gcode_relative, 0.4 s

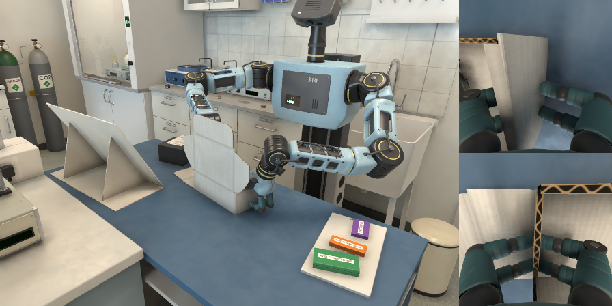R 470 -148 880, 1 -1 -100, 12 99 0, 0, tips 19 -7 107, 19 7 107, -19 7 107, -19 -7 107. L 493 56 892, -5 -41 -91, 12 90 -41, 8, tips 19 12 107, 19 -12 107, -19 -12 107, -19 11 106. Base. Camera 1176 582 1407, -69 -62 -38, -67 74 1

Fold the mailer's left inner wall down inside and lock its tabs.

T1 G91 G1 X-0.8 Y-0.1 Z-8.9 A0.0 B0.4 C-0.5 S0.0
T1 M100 (thumb) 0.0 3.7 -4.8
T1 M100 (index) 0.0 -4.9 -6.3
T1 M100 (middle) 0.0 -5.7 -7.0
T1 M100 (ring) 0.0 6.3 -8.2
T2 G91 G1 X-1.6 Y0.0 Z-1.3 A-0.3 B0.0 C0.1 S10.7
T2 M100 (thumb) 0.0 3.2 2.2
T2 M100 (index) 0.0 -4.5 1.7
T2 M100 (middle) 0.0 -4.8 2.3
T2 M100 (ring) 0.0 3.9 2.3
